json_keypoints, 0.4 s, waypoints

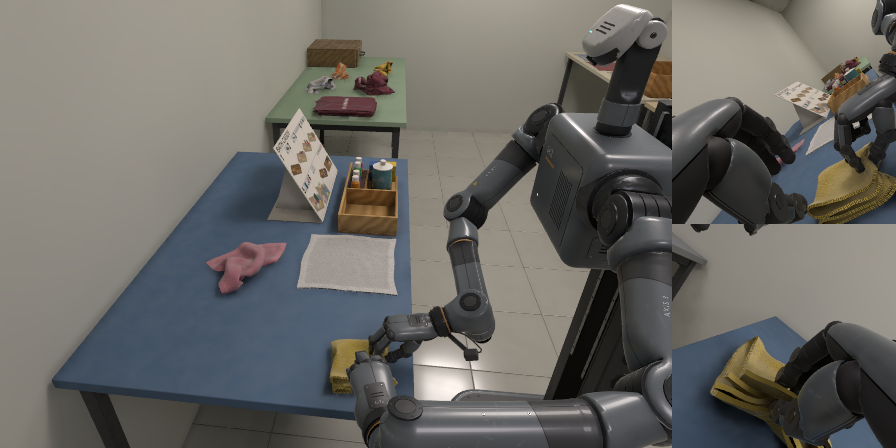R 476 220 33, 49 8 -87, 86 11 50, 2, tips 17 40 122, 25 59 124, 6 58 124, -14 43 57. L 501 371 133, 20 -59 -78, -24 74 -63, 30, tips 17 -24 124, 26 -70 124, 6 -70 124, -13 -40 67. Base. Camera 500 901 789, 9 -85 -52, -99 -11 -1
{"right": {"points": [417.2, 210.4, 136.8, 466.7, 218.3, 27.2, 485.4, 220.7, 38.0], "thumb": [16.7, 40.5, 121.6], "index": [24.6, 58.9, 124.3], "middle": [5.6, 58.4, 124.3], "ring": [-13.6, 43.2, 57.0]}, "left": {"points": [477.4, 442.4, 226.6, 495.2, 389.6, 117.5, 506.9, 352.7, 148.6], "thumb": [17.0, -23.7, 123.7], "index": [25.6, -69.9, 124.5], "middle": [5.6, -70.0, 124.4], "ring": [-13.1, -40.1, 66.7]}, "base": [0.0, 0.0, 0.000]}

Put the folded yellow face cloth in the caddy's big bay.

{"right": {"points": [422.5, 210.2, 153.0, 471.9, 218.2, 43.5, 489.2, 220.3, 53.3], "thumb": [19.7, 61.2, 112.5], "index": [23.6, 45.5, 119.2], "middle": [5.6, 46.1, 118.3], "ring": [-13.5, 43.2, 56.4]}, "left": {"points": [476.6, 442.9, 226.2, 495.1, 389.3, 117.6, 506.7, 352.6, 148.9], "thumb": [16.8, -23.2, 123.7], "index": [25.8, -70.1, 124.4], "middle": [5.6, -69.9, 124.5], "ring": [-13.3, -40.0, 65.7]}, "base": [-0.3, 0.0, 0.001]}
